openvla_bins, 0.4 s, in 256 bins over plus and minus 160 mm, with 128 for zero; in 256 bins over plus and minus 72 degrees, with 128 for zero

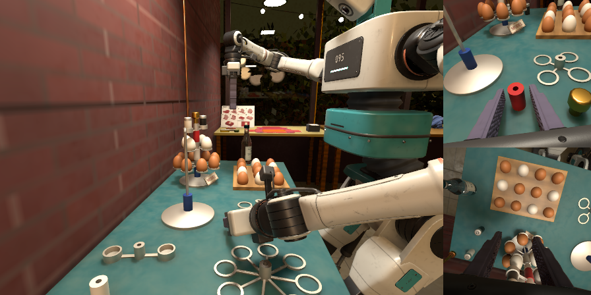R 47 -173 963, 1 98 21, 0 21 -98, 56. L 40 191 601, -26 32 91, 95 -7 29, 45. Base. Camera 339, -1 -98 -21

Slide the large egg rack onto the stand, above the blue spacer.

128 128 128 128 128 128 112 140 118 84 118 133 126 90 128 128 128
